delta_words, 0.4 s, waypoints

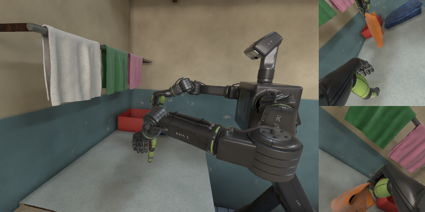R -23 203 892, -37 92 11, -89 -38 26, 0, tips 16 39 124, 21 55 126, 5 53 126, -13 47 121, -28 49 110. L -37 328 589, -3 100 8, 40 9 -91, 49, tips 14 -15 125, 21 -79 125, 4 -79 125, -13 -80 121, -28 -82 109. Base. Camera 487, 1 21 98, 100 -4 0

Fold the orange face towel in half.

R left 31 down 2 near 37 cw 1 tipright 1t504534481i498476489m500489494r500500500l500501500 L left 6 up 12 near 33 tipaway 0 close 1t500500500i500500500m500499500r500500500l500501500 B500500500
